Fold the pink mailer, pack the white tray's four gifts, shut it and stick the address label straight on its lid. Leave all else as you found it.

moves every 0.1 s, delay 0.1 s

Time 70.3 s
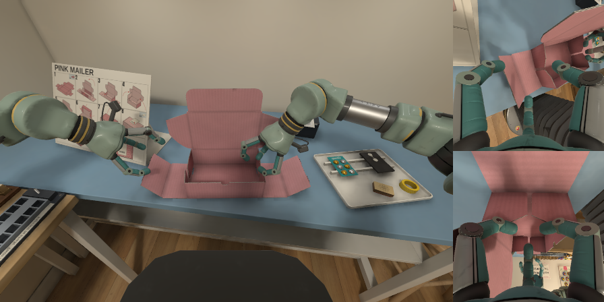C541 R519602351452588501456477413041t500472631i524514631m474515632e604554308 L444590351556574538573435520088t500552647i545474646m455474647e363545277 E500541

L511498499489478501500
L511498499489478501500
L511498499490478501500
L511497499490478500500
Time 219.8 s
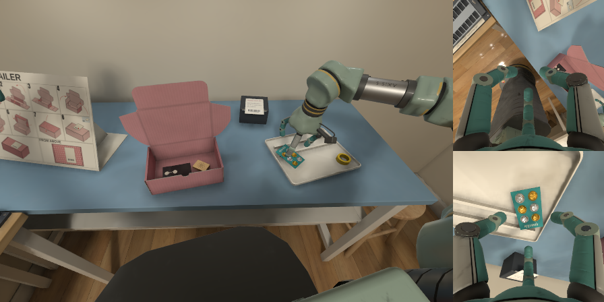C546 R555611366494599516400494498083t500451647i543525647m457525647e614547312 L398543317496599516510484598044t500530647i525485647m474485647e374499243 E485546

R500505499
R499517501501499500500
R499527502
R499528503
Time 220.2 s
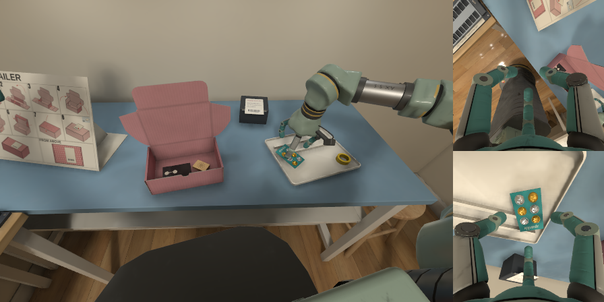C546 R555614366494599516400494497083t500451647i543525647m457525647e613548312 L398543317496599517510484598044t500530647i525485647m474485647e374499243 E485546

R499524503500499500500
R499518502
R499512501
hold
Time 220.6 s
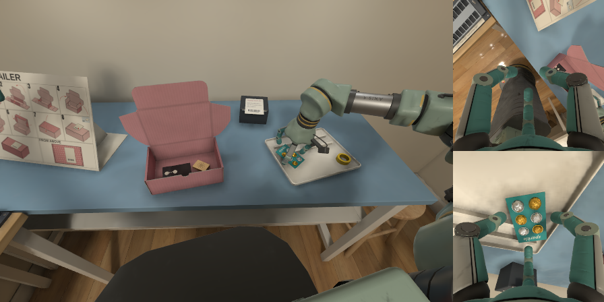C546 R555622367494599516400494496083t500451647i543525647m457525647e612552313 L398543317496599517510484598044t500530647i525485647m474485647e374499243 E485546

hold
R500501499
Ri500501500
hold
Rt500504500i496498500m504498500
Rt500505500
